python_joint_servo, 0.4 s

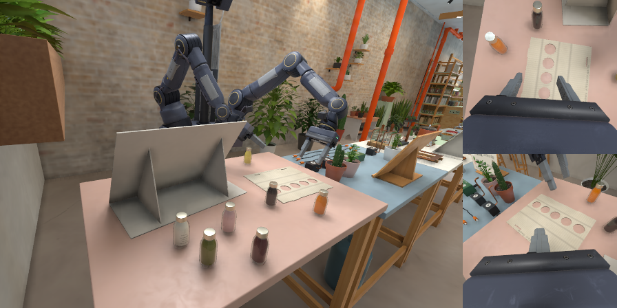R joints -44 60 0 101 140 22 10, 400 283 136, 24 80 -55, 96 -29 0, 0. L joints 40 39 4 72 15 62 77, 525 448 135, 28 -45 -85, -84 -54 1, 72. Torso joints 584. Base. Camera 1304 68 403, -94 9 -33, 6 99 9
right.servo_j([-0.775, 1.054, -0.005, 1.759, 2.449, 0.382, 0.180])
right.gripper.move(0.000)
left.servo_j([0.698, 0.674, 0.072, 1.250, 0.264, 1.075, 1.340])
left.gripper.move(0.072)
torso.move(0.584)
base.move(0.000, 0.000, 0.000)

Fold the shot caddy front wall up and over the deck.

right.servo_j([-0.776, 1.049, -0.008, 1.767, 2.452, 0.388, 0.177])
left.servo_j([0.696, 0.666, 0.072, 1.261, 0.263, 1.070, 1.341])
base.move(0.005, 0.030, -0.060)
